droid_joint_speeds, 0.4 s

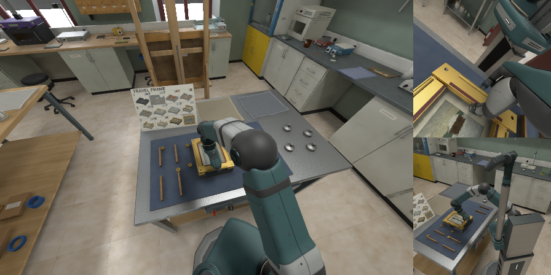R joints -59 47 86 81 -170, 315 379 92, 12 -1 -99, -64 -77 -7, 20, tips 15 22 124, 15 68 126, 7 45 62. Torso joints 690. Base. Head 36 51. Camera 2 218 776, 51 37 -78, 59 -81 0

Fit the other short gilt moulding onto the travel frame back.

[0.01, 0.01, -0.01, 0.00, 0.00, 0.95, 0.000, 0.000, 0.000, 0.000, 0.000, 0.000, 0.000, 0.000, 0.000, 0.000, 0.000, 0.000, 0.000, 0.00, 0.00]
